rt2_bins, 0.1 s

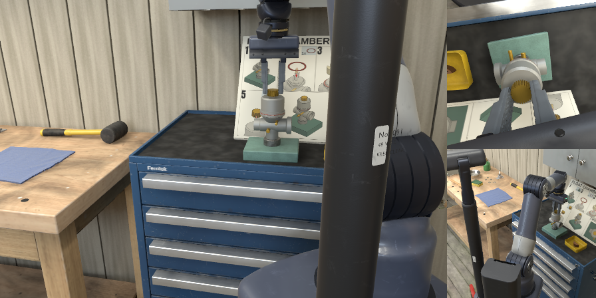R 534 -92 166, 1 -1 -100, 44 90 0, 25. Base. Camera -320 378 366, 87 -35 -34, -38 -93 -2

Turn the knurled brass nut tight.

0 128 128 128 128 128 117 255 128 128 128
